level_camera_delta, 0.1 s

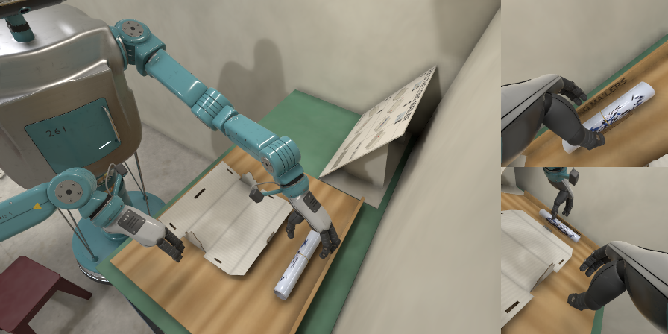R -160 581 295, 24 97 7, 85 -17 -49, 48, tips 15 15 124, 21 78 125, 4 78 125. L 159 600 320, 1 99 -16, -81 10 57, 70, tips 15 -4 124, 21 -89 125, 4 -89 125. Camera 673, 3 73 68, 100 -4 0

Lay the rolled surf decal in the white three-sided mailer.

R500500500500500500501t500500500i500499500m500500500 L500518497500500500481t500489500i500511500m500510500
